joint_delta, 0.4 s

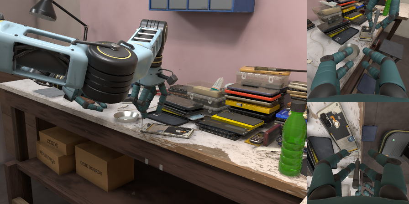R joints 66 45 -59 86 -103 94 31, 543 -235 788, 5 14 -99, -100 -6 -6, 44, tips 19 -30 131, 19 30 131, -19 10 129, -19 -13 131. L joints 69 37 -95 108 -161 23 -35, 514 -62 777, 52 -74 -43, -82 -57 0, 20, tips 19 18 131, 19 -18 131, -19 -18 131, -19 18 131. Torso joints 540. Camera -100 -897 1070, 68 68 -27, 71 -71 1

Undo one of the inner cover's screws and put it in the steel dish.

R504496496491502500439501i500500500m500485493r500517492 L500500500500500500500499t500500499i500500499m500500499r500501499
